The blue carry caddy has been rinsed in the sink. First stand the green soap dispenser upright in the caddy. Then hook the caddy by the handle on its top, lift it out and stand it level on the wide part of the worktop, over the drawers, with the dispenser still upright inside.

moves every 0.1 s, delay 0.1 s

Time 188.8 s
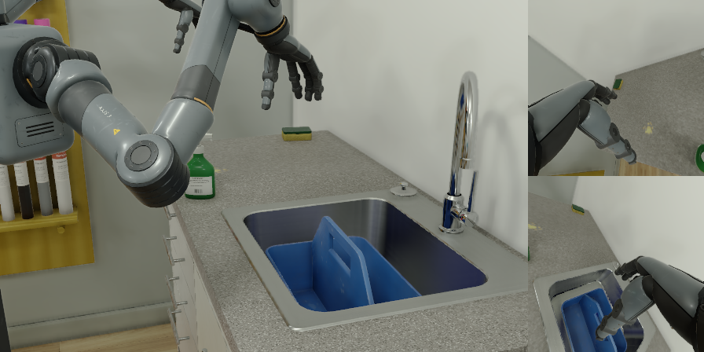C520 R510565541500600499563501578096t517487622i529606624m506607625r482607621e459577466 L455551644500600500437500422096t517513622i529394623m506393625r482393621e353509650

hold
R498502507500499500500t500506502i499494501m500494500r501494500 L493500504
R496504519500497500500t500511502i499489501m500488500r501488500 L482500509
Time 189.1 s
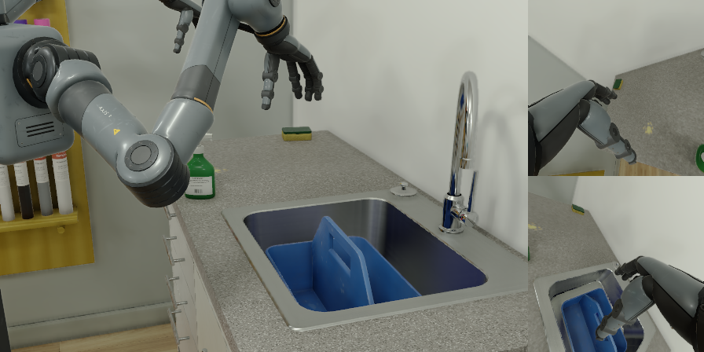C520 R510565541499600500562501578096t517488622i529604624m506606625r482605621e459577466 L454551644500600500437500422096t517513622i529394623m506393625r482393621e352510651

R493507533501495499500t500512501i499488501m500488500r501488500 L469500516
R490510545501493499500t500512500i499488500m500488500r501489500 L458500523
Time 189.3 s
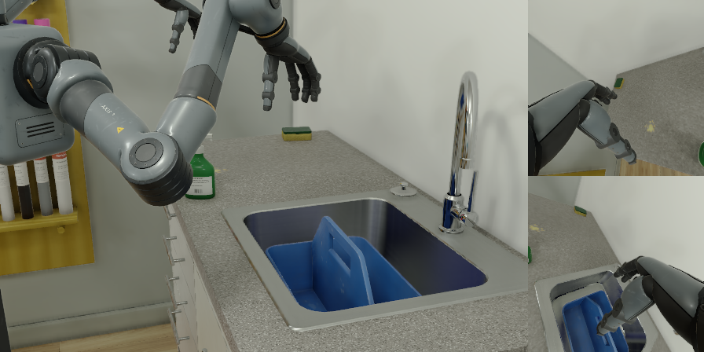C520 R510566546499600500560501580085t517495624i528597625m506598625r483598621e460576467 L450551646500600500437500422096t517513622i529394623m506393625r482393621e350510652

R487512551502491499500t500510500i500495500m500490500r501490500 L451500526
R484514552502491499500t500504500i500496500m500495500r500495500 L450500526
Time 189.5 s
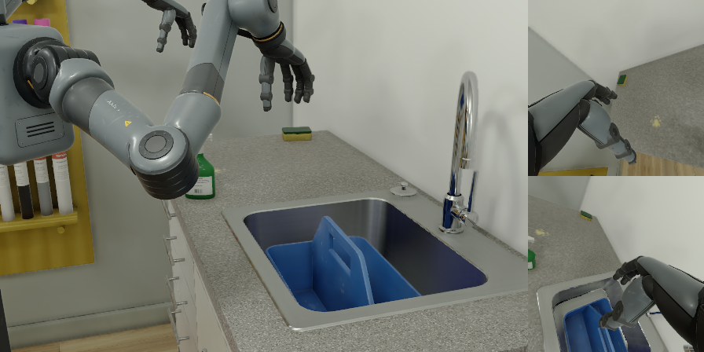C520 R507569556500600500556500583071t517502624i527590625m506591625r483591621e463574468 L440551651500600500437500422096t517513622i529394623m506393625r482393621e340511654

R481515551502491499500t500502500i500499500m500501500r500497500 L452500525
R477516549502491499500t500508500i500495500m500499500 L453499524
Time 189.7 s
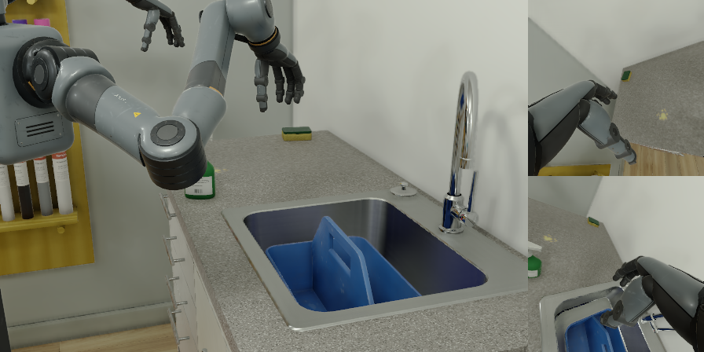C520 R503572567501600501550499587066t517505624i527589625m506588625r484588621e467571471 L429551657501600500437500422096t517513622i529394623m506393625r482393621e329512655

R473517546503490499500t500501500i500498500m500498500 L460500521
R468518544503490499500t500506500i500496500m500496500r500499500 L470500516
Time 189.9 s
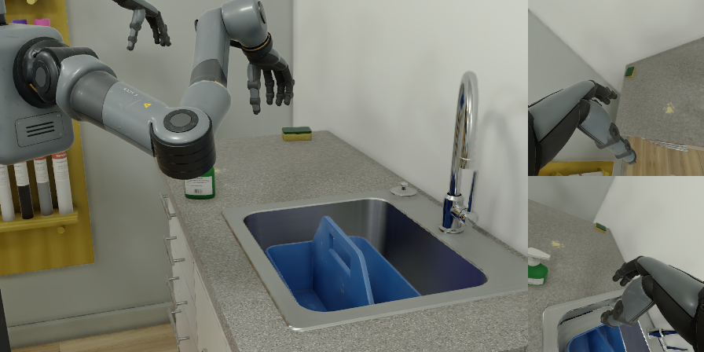C520 R497577580501600503542497591060t517510624i527586625m506588625r484587621e472567475 L418551663501600500437500422096t517513622i529394623m506393625r482393621e313515653

R465518541503490499500t500498500i500500499m500498500 L483500509
R462519537502490499500i500501500 L494500503
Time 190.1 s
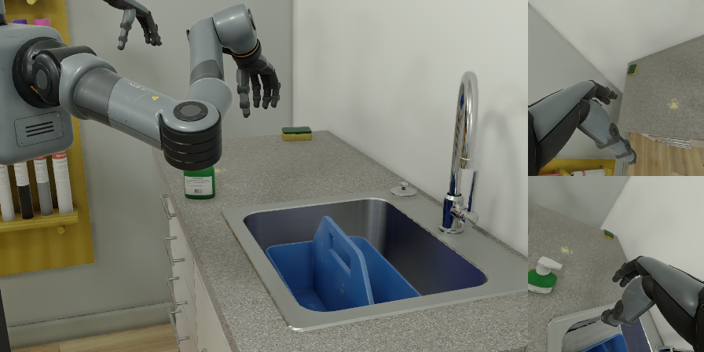C520 R491580587502600504537496593059t517510624i527585625m506586625r484587621e473566477 L414551665501600500437500422096t517513622i529394623m506393625r482393621e310515653

R459520533502490500500i500501500
R456519530503491500500
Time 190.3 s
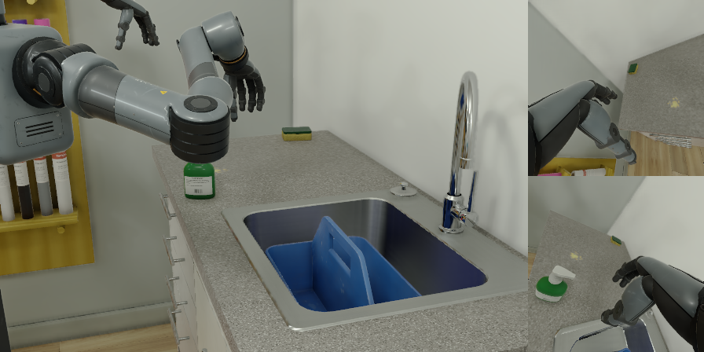C520 R480585596502600505528495596061t517508624i527586625m506586625r484586621e477565483 L413551665500600500437500422096t517513622i529394623m506393625r482393621e309515652

R461516523502492500500e502534526
R471512515501494500500e487570536
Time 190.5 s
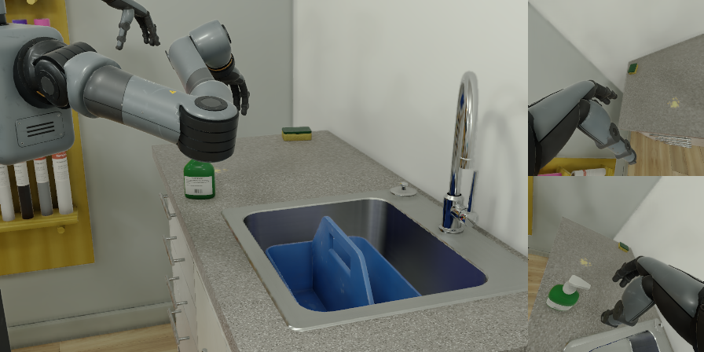C520 R472589601501600506523494597061t517508624i527586625m506586625r484586621e478570489 L413551665500600500437500422096t517513622i529394623m506393625r482393621e309515652

R478509510501496500500e470585544
R481508507501497500500e463573543
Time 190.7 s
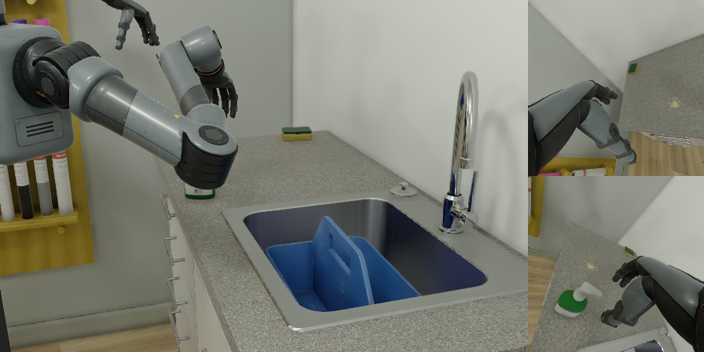C520 R467590603501600507520492598061t517508624i527586625m506586625r484586621e472589498 L413551665500600500437500422096t517513622i529394623m506393625r482393621e309515652

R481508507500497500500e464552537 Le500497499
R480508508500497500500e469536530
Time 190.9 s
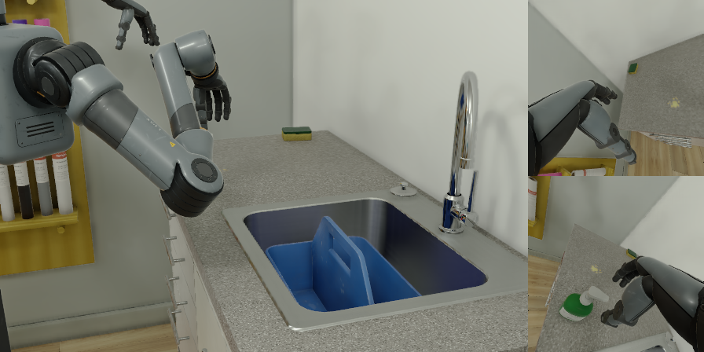C520 R464592604501600508518492598061t517508624i527586625m506586625r484586621e468596502 L413551665500600500437500422096t517513622i529394623m506393625r482393621e309515652

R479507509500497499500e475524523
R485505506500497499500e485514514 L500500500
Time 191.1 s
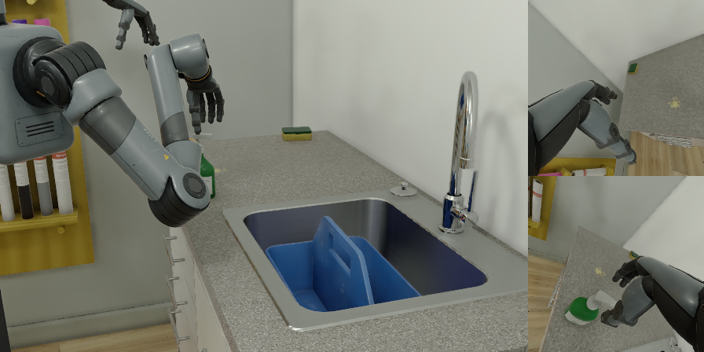C520 R459594607501600508515492598061t517508624i527586625m506586625r484586621e459606511 L413551665500600500437500422096t517513622i529394623m506393625r482393621e309515652

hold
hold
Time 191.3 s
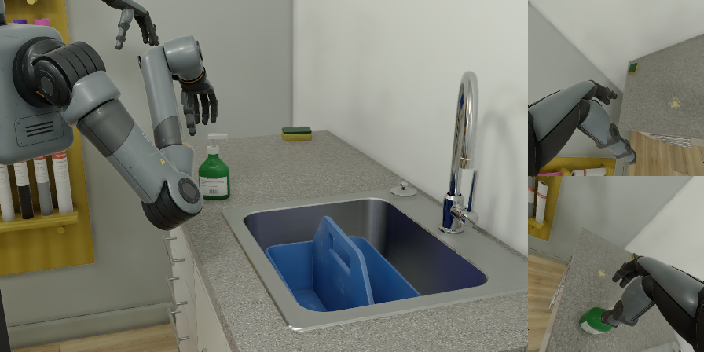C520 R457594607502600508514491599061t517508624i527586625m506586625r484586621e457607513 L413551666500600500437500422096t517513622i529394623m506393625r482393621e309515652

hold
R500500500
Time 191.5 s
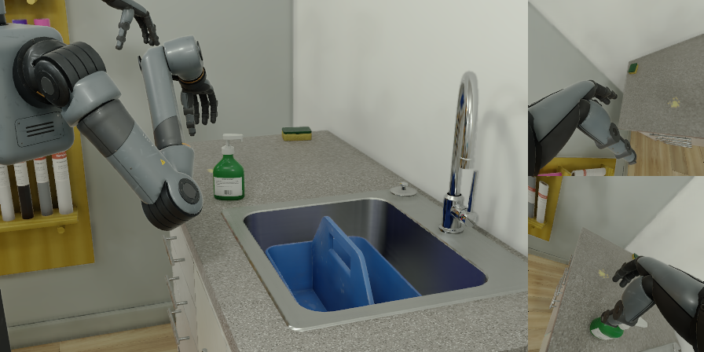C520 R457594607502600508514491599061t517508624i527586625m506586625r484586621e457607513 L413551665500600500437500422096t517513622i529394623m506393625r482393621e309515652

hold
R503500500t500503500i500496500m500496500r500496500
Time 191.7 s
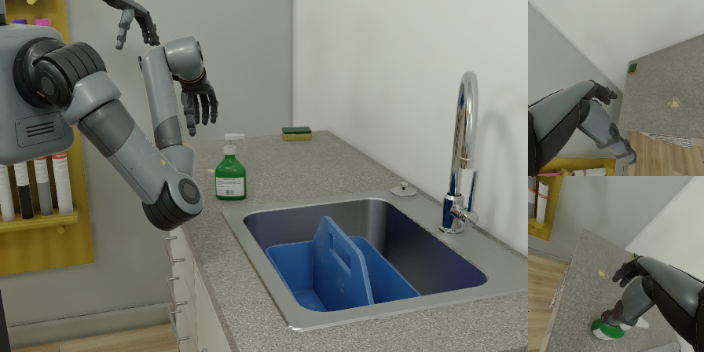C520 R457594607502600508514491599061t517508624i527586625m506586625r484586621e457607513 L413551665500600500437500422096t517513622i529394623m506393625r482393621e309515652

R513500498t500504500i500495500m500495500r500495500
R523501496
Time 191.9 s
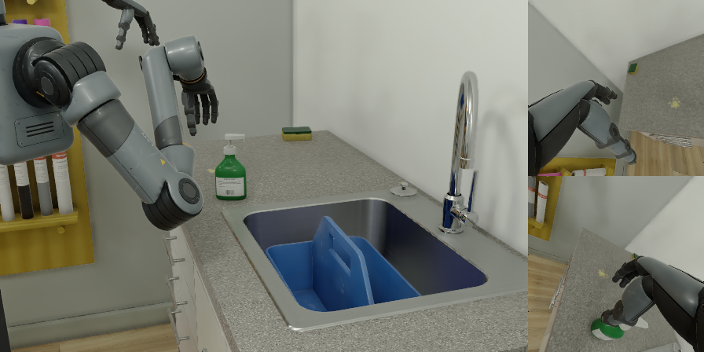C520 R458594607502600508513491599058t517509624i527584625m506584625r484584621e457607513 L413551665500600500437500422096t517513622i529394623m506393625r482393621e309515652

R532500495t500503500i500498500m500499500
R535501495t500499500
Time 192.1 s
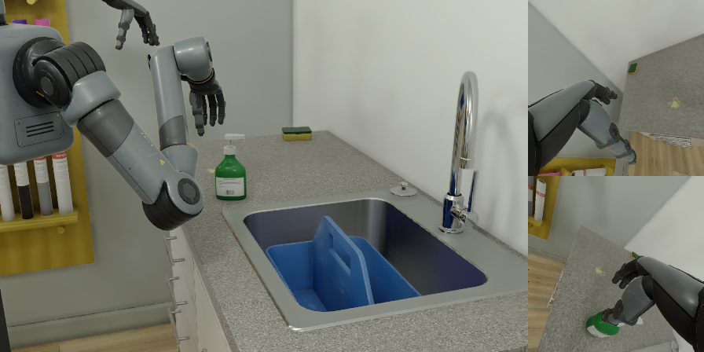C520 R464594606502600508514491599053t517511624i527581625m506581625r484582621e458607511 L413551665500600500437500422096t517513622i529394623m506393625r482393621e309515652

R532503496t500501500i500498500m500499500
R525507496i500500501
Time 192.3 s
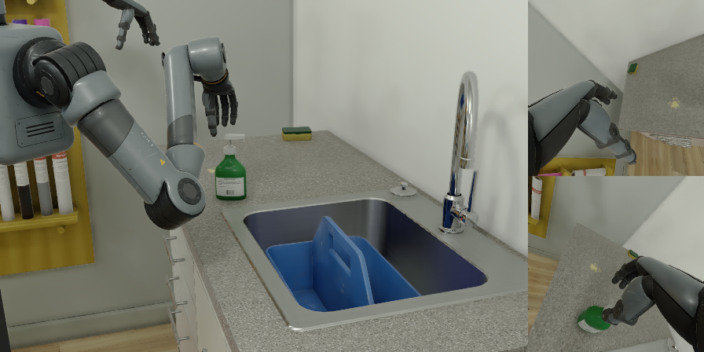C520 R473595605501600508513492599053t517511624i527580625m506581625r484582621e459606510 L413551665500600500437500422096t517513622i529394623m506393625r482393621e309515652

R515515498i500501500
R506523499i500501500
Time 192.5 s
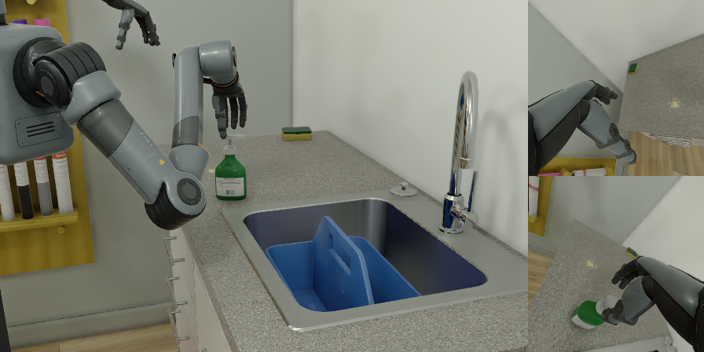C520 R477598605501600508514492599052t517512624i527581625m506581625r484582621e459606508 L413551665500600500437500422096t517513622i529394623m506393625r482393621e309515652

R501526500
R500526500m500501500
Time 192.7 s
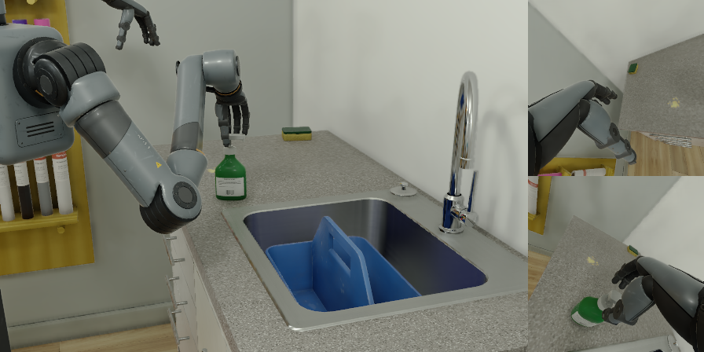C520 R477602605501600508514492599052t517512624i527581625m506581625r484582621e457607507 L413551665500600500437500422096t517513622i529394623m506393625r482393621e309515652

R500524500
R500519500
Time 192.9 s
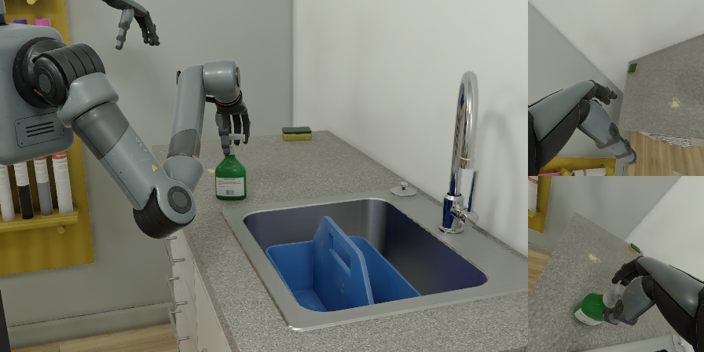C520 R477609605501600508514491599052t517512624i527581625m506581625r484582621e454608503 L413551665500600500437500422096t517513622i529394623m506393625r482393621e309515652

R500510500
hold
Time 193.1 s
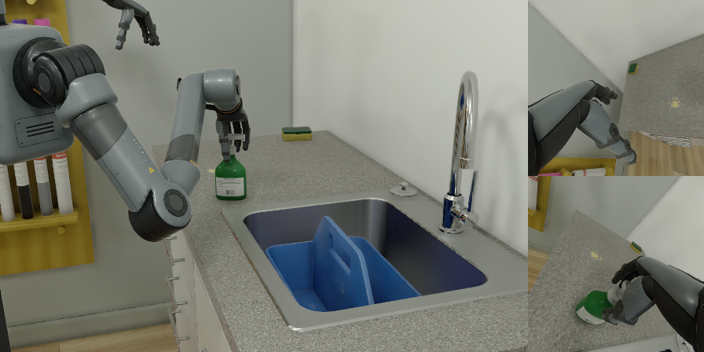C520 R477611605501600509514491599052t517512624i527581625m506581625r484582621e453609503 L413551665500600500437500422096t517513622i529394623m506393625r482393621e309515652

hold
Ri500499500m500499500r500499500
Rt500504500i500495500m500495500r500495500
hold
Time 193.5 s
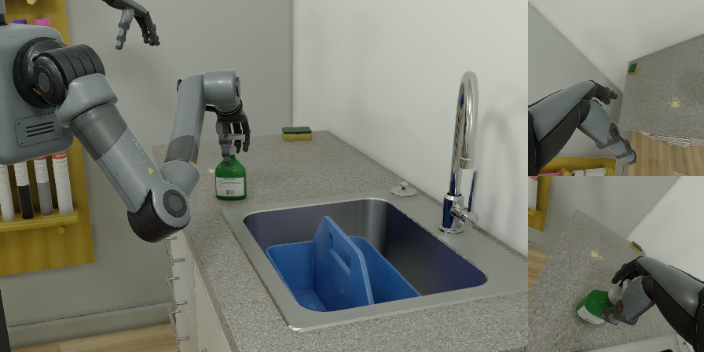C520 R477611605501600509514491599052t517512624i527581625m506581625r484581621e453609502 L413551665500600500437500422096t517513622i529394623m506393625r482393621e309515652

Rt500505500i500495500m500495500r500495500
Rt500504500i499494500m500495500r500495500
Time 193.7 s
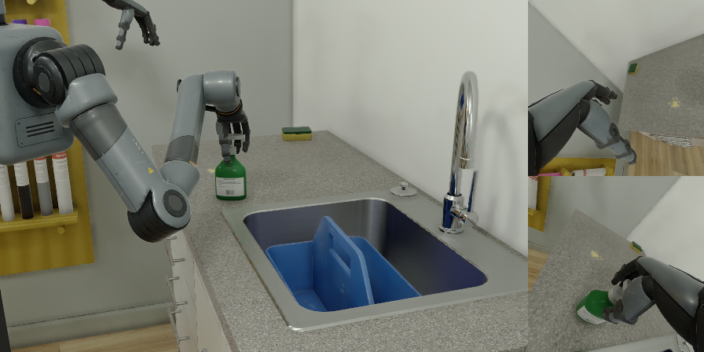C520 R477611605501600509514491599046t517515624i526577625m506578625r485578621e453609502 L413551665500600500437500422096t517513622i529394623m506393625r482393621e309515652

Rt500504500m500495500r500495500
Rt500504500i499494500m500495500r500495500
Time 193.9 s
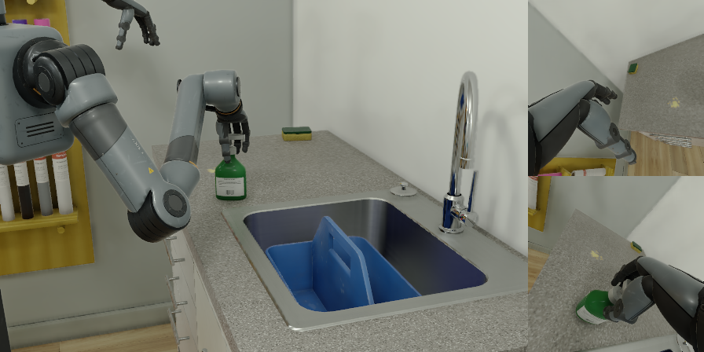C520 R477611605501600509514491599041t517517624i526574625m506575625r485575621e453609502 L413551665500600500437500422096t517513622i529394623m506393625r482393621e309515652

Rt500505500i499494500m500495500r500495500
Rt499505500i499494500m500495500r500495500
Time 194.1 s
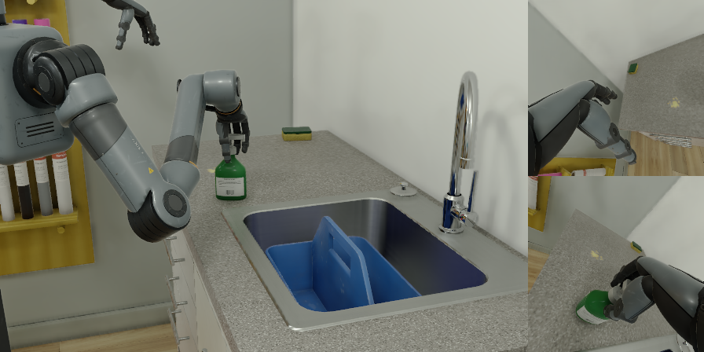C520 R477611605502600509514491599035t517520624i526571625m506572625r485572621e453609502 L413551665500600500437500422096t517513622i529394623m506393625r482393621e309515652

Rt499505500i499494500m500495500r500495500
Rt500506500i499494500m500495500r500494500
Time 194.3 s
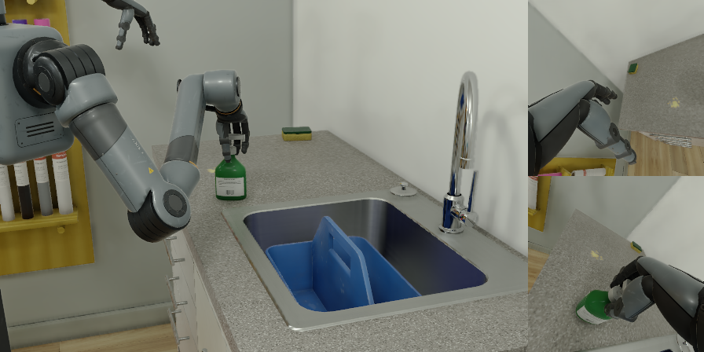C520 R477611605502600509514491599027t517523624i525566625m506568625r486568621e453609502 L413551665500600500437500422096t517513622i529394623m506393625r482393621e309515652

Rt500501500i499494500m500495500r500494500
Ri500499500m500495500r501494500
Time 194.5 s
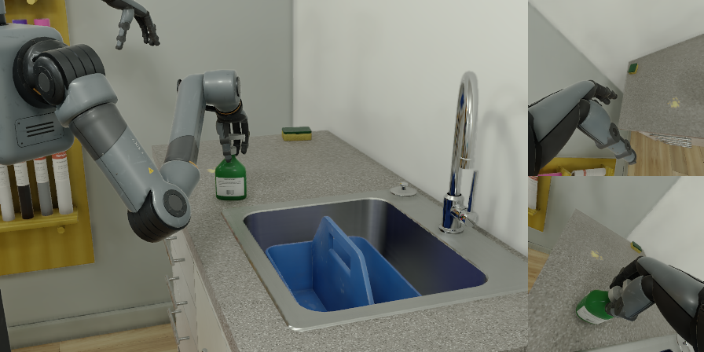C520 R477611605502600509514491599023t517525624i525564625m506565625r486564621e453609502 L413551665500600500437500422096t517513622i529394623m506393625r482393621e309515652

Rt500505499i500496499m500499500r501493500
Rt501515497i499492498m500499499
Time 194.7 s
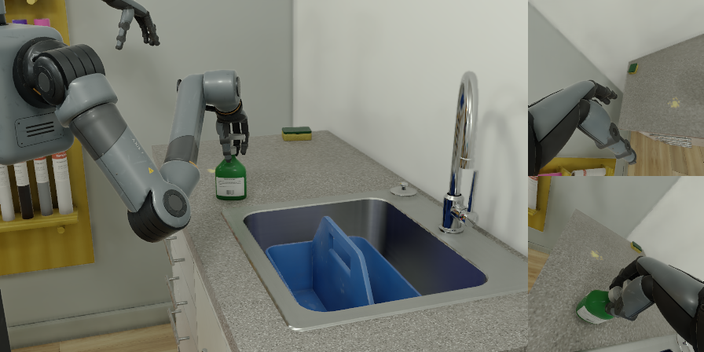C520 R477611605502600509514491599022t516524624i525563626m506563625r486562621e453609502 L413551665500600500437500422096t517513622i529394623m506393625r482393621e309515652

Rt502523494i499487496m500496498
Rt503526492i499484495m500494497
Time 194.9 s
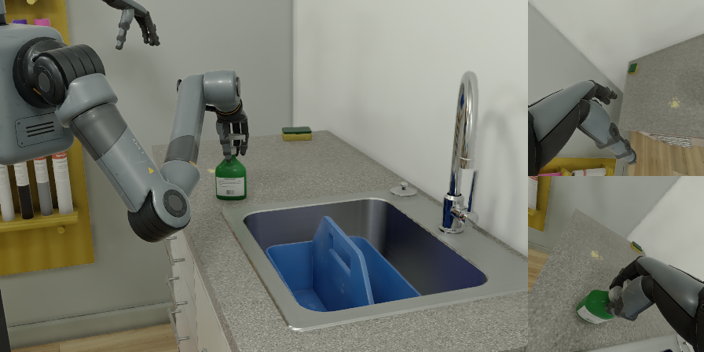C520 R477611605501600508514491599020t516527624i525563626m506563625r487557621e453609502 L413551665500600500437500422096t517513622i529394623m506393625r482393621e309515652

Ri499484494m500493497
Rt504524492i499483494m500491497r500499500
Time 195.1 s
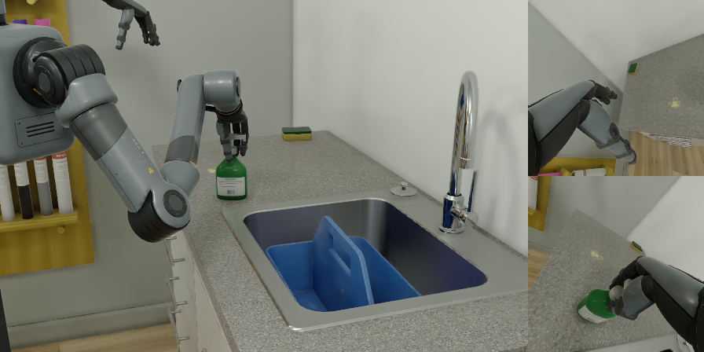C520 R477612605501600508514491599018t515528624i525562626m506563625r487556621e453609502 L413551665500600500437500422096t517513622i529394623m506393625r482393621e309515652

hold
hold
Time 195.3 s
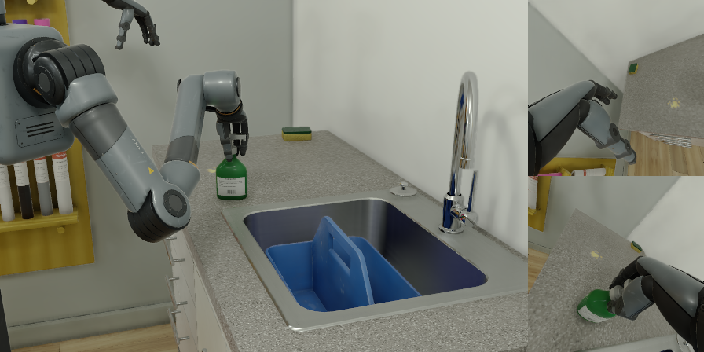C520 R477611605501600508514491599018t515528624i525562625m506563625r487556621e453609502 L413551665500600500437500422096t517513622i529394623m506393625r482393621e309515652

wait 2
R499499499
R499498499
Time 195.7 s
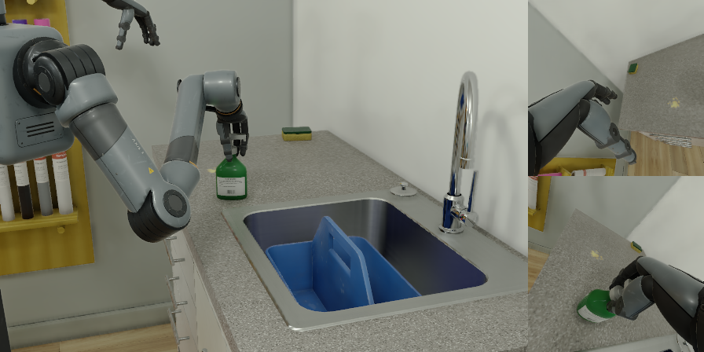C520 R477611605501600508514491599018t515528624i525562625m506563625r487556621e453609502 L413551665500600500437500422096t517513622i529394623m506393625r482393621e309515652

hold
hold
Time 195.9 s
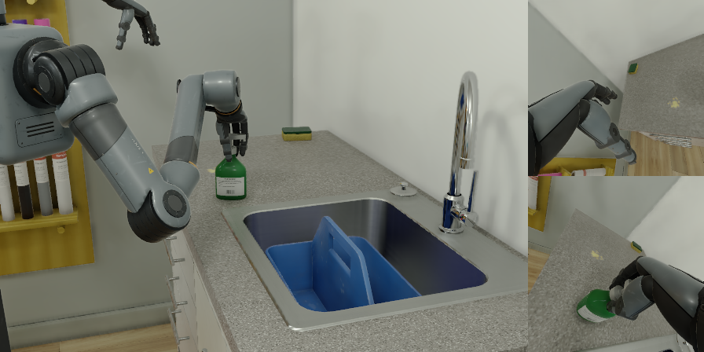C520 R477611605501600509514491599018t515528624i525562625m506563625r487556621e453609502 L413551665500600500437500422096t517513622i529394623m506393625r482393621e309515652

R500499500
Rt505524492m500492496
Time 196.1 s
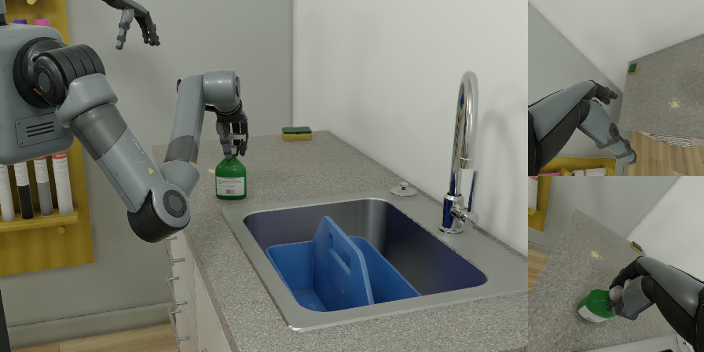C520 R477611605501600508514491599018t515528624i525562625m506563625r487556621e453609502 L413551665500600500437500422096t517513622i529394623m506393625r482393621e309515652

R500491500
R500479500
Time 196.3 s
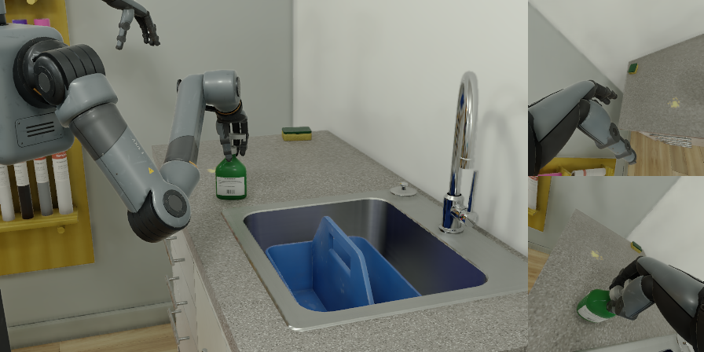C520 R477611605501600508514492599018t516528624i525562625m506563625r487556621e453609502 L413551665500600500437500422096t517513622i529394623m506393625r482393621e309515652

R502469496500501500500
R506465492500502501500e511494510
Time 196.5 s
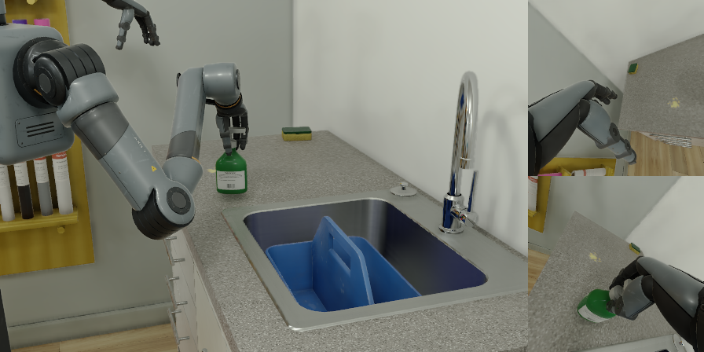C520 R477606605502600508514491599018t516528624i525562625m506563625r487556621e455608504 L413551665500600500437500422096t517513622i529394623m506393625r482393621e309515652

R514471483500506501500e506496503
R523482474500512500500e500498492
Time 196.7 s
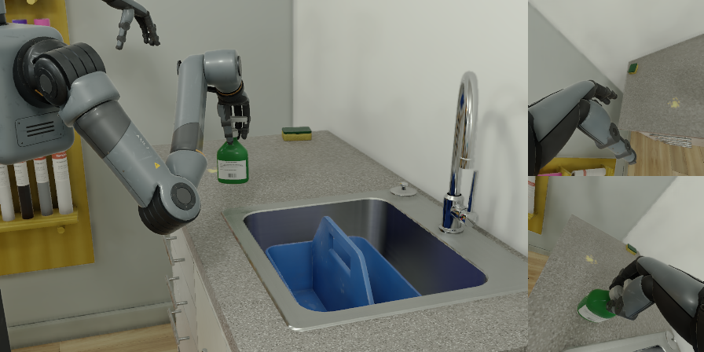C520 R480597601501600509518491598018t516528624i525562625m506563625r487556621e457606506 L413551666500600500437500422096t517513622i529394623m506393625r482393621e309515652

R529492466500516500500e495501483
R532497461500518500500
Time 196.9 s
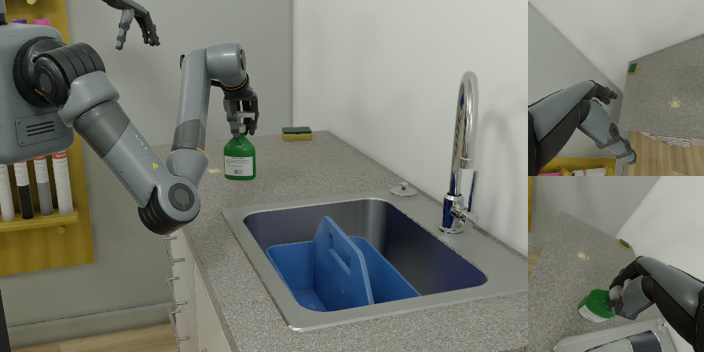C520 R487596594502600509529491595018t516528624i525562625m506563624r487556621e456606502 L413551666500600500437500422096t517513622i529394623m506393625r482393621e309515652

R532499459500519500500
R530499459499519500500
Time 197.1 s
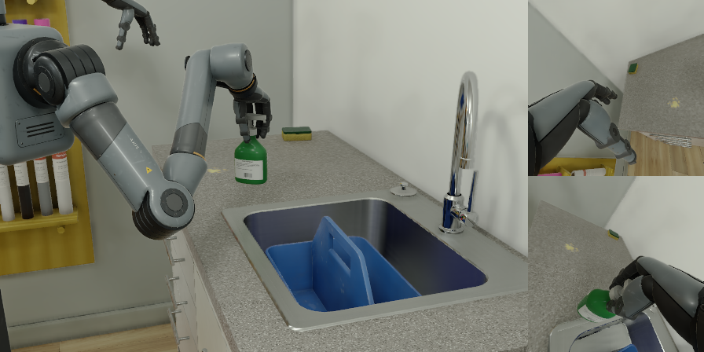C520 R492596588503600508539491592018t516528624i525562625m506563624r487556621e455607500 L413551665500600500437500422096t517513622i529394623m506393625r482393621e309515652

R528499457499519500500
R526499454499519499500
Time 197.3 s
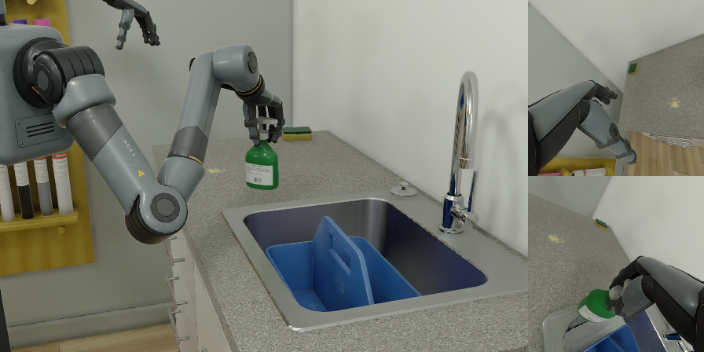C520 R499595579504600508552492585018t516528624i525562625m506563624r487556621e453607495 L413551665500600500437500422096t517513622i529394623m506393625r482393621e309515652

R524500451500518499500
R522500450500517500500
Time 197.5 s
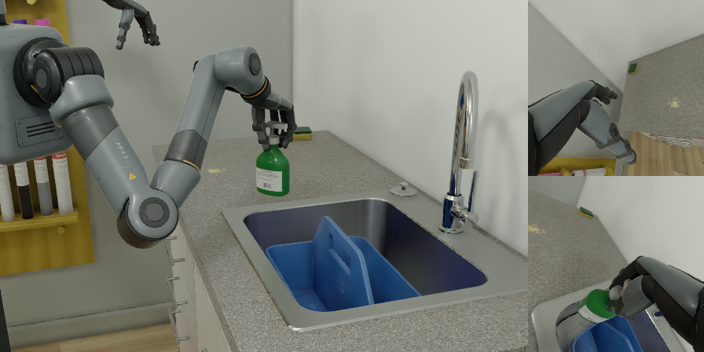C520 R506595566506600507566491575018t516528624i525562625m506563624r487556621e447607489 L413551666500600500437500422096t517513622i529394623m506393625r482393621e309515652

R521499449499517500500
R519499449499516500500
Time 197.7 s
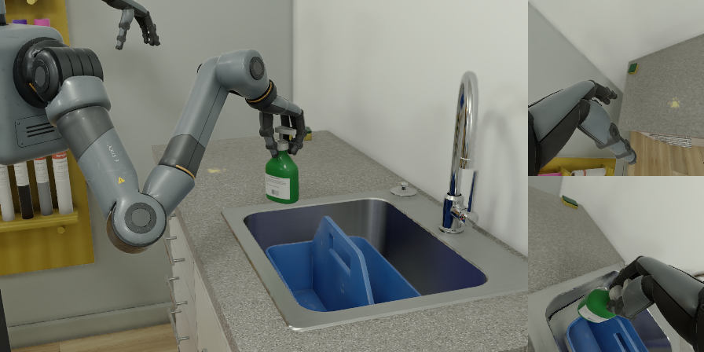C520 R511595555506600506575491566018t516528624i525562625m506563624r487556621e444608486 L413551665500600500437500422096t517513622i529394623m506393625r482393621e309515652

R517499449500516500500
R516499449500517500500
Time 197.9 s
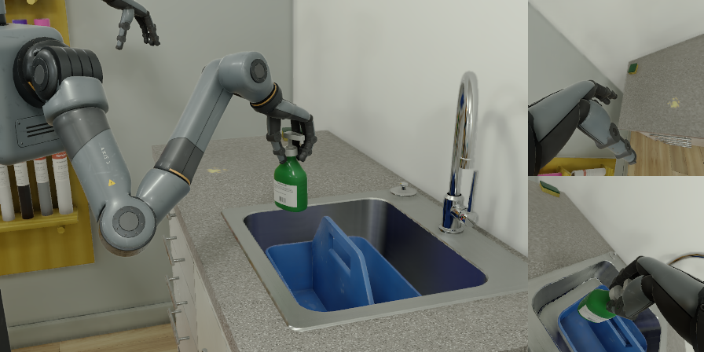C520 R515595544507600506582491557018t516528624i525562625m506563624r487556621e440608483 L413551665500600500437500422096t517513622i529394623m506393625r482393621e309515652

R516501449499518500500
R516503450499519500500
